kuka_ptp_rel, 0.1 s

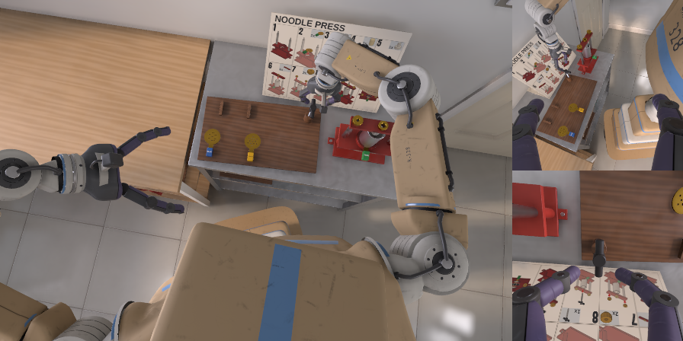R joints 89 21 -127 58 -57 18 65, 482 -310 951, 0 0 -100, 38 93 0, 41, tips 0 -29 146, 0 29 146. L joints 99 53 -58 128 -61 34 -172, 289 98 1330, -3 -77 -64, -100 5 -1, 126, tips 0 75 146, 0 -74 147. Torso joints 658. Base. Camera 134 -27 1921, 19 -4 -98, -25 -97 0

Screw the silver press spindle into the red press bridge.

R: PTP_REL {A1 0.14, A2 -0.34, A3 -0.54, A4 -0.03, A5 0.09, A6 0.24, A7 -0.23}
R: GRIP(41.4)
